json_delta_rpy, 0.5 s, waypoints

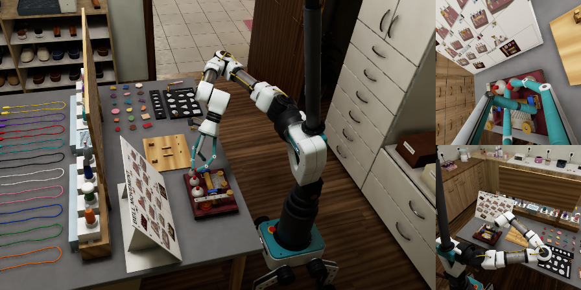R 499 -74 116, 43 48 -77, -58 -50 -64, 39, tips 0 54 155, 12 6 199, -9 2 198. Base. Camera 758 982 1228, -23 -71 -67, -96 26 6

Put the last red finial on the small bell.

{"arm": {"position": {"x": 6.2, "y": -34.8, "z": -13.3}, "rotation": {"roll": 4.9, "pitch": -9.7, "yaw": 0.5}, "grip": 0.14, "thumb": {"thumb_x": 0.0, "thumb_y": -0.7, "thumb_z": 0.2}, "index": {"index_x": -6.9, "index_y": -2.0, "index_z": -2.0}, "middle": {"middle_x": 6.9, "middle_y": -0.5, "middle_z": -2.0}}}
